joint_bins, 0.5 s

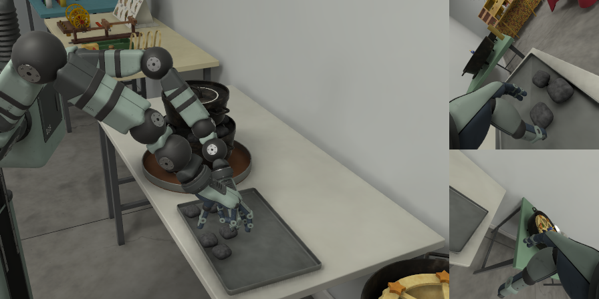R joints 145 24 4 103 11 -4 -23, 571 -299 1024, 0 -1 -100, 100 0 0, 81, tips 12 -10 103, 20 88 105, 5 89 105, -9 34 56. L joints 99 1 14 70 -18 -9 -55, 573 35 803, 1 0 -100, -50 86 0, 68, tips 13 1 104, 20 -79 105, 5 -80 105, -8 -34 55. Torso joints 757. Base. Camera 594 -1208 1675, -2 89 -46, 100 2 0

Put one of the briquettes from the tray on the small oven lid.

128 128 128 128 128 128 128 254 128 128 128 128 128 128 128 128 128 128 128 128 125 129 127 125 127 127 127 212 128 126 128 128 129 128 128 129 128 128 128 128 128 128 128 128
